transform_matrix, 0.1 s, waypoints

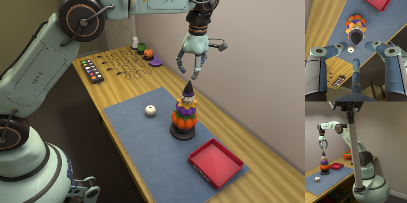R 587 -78 357, 0 -1 -100, -100 -8 0, 44, tips 0 -30 147, 26 15 146, -26 15 146. Base. Camera 147 -530 746, 38 65 -66, 86 -51 -1
matrix: 0.075 -0.997 -0.001 0.587 -0.997 -0.075 -0.007 -0.078 0.007 0.001 -1.000 0.357; gripper: 0.044; thumb: 0.000 -0.030 0.147; index: 0.026 0.015 0.146; middle: -0.026 0.015 0.146
base: 0.000 0.000 0.000

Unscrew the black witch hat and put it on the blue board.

matrix: 0.075 -0.997 0.000 0.588 -0.997 -0.075 -0.007 -0.077 0.007 0.001 -1.000 0.313
